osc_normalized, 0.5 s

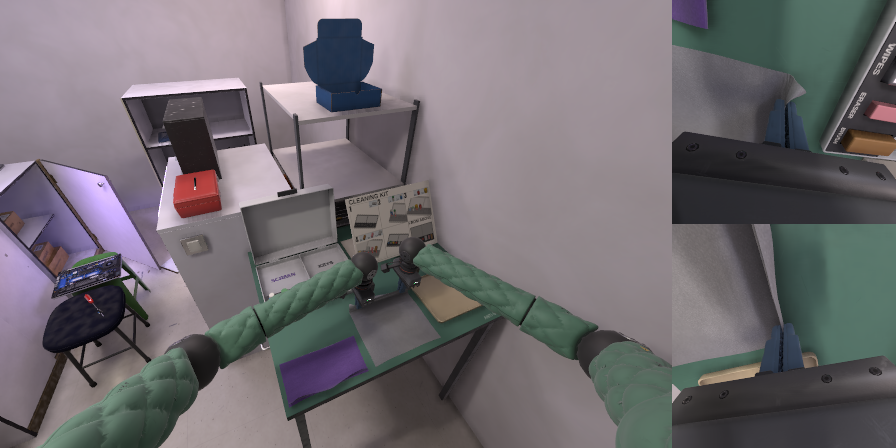R 755 -378 39, 4 1 -100, 98 21 5, 2. L 717 -202 37, 5 1 -100, 98 21 5, 2. Base. Head -10 37. Camera 155 -21 853, 78 -14 -61, -17 -98 0

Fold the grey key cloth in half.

[-0.526, -0.107, 0.296, 0.075, -0.396, -0.008, 0.97, -0.526, -0.112, 0.290, 0.078, -0.396, -0.002, 0.97, 0.001, 0.000, 0.002, 0.000, 0.000]
